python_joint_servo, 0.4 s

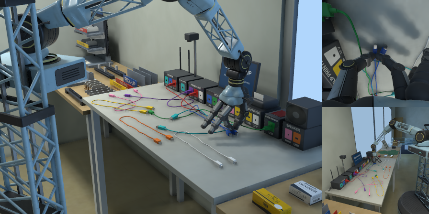R joints 68 67 35 88 -46 41 -164, 587 -506 38, 3 6 -100, -86 51 0, 0, tips 0 -12 176, 30 125 157, 0 8 179, -30 122 159. Torso joints 634. Base. Camera -932 -1194 705, 78 53 -33, 55 -83 -4
arm.servo_j([1.187, 1.170, 0.607, 1.528, -0.802, 0.723, -2.855])
arm.gripper.move(0.000)
arm.move_thumb(0.000, -0.012, 0.176)
arm.move_index(0.030, 0.125, 0.157)
arm.move_middle(0.000, 0.008, 0.179)
arm.move_ring(-0.030, 0.122, 0.159)
torso.move(0.634)
base.move(0.000, 0.000, 0.000)

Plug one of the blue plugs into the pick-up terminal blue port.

arm.gripper.move(0.012)
arm.move_thumb(0.000, -0.022, 0.176)
arm.move_middle(0.000, 0.019, 0.179)
arm.move_ring(-0.030, 0.125, 0.156)
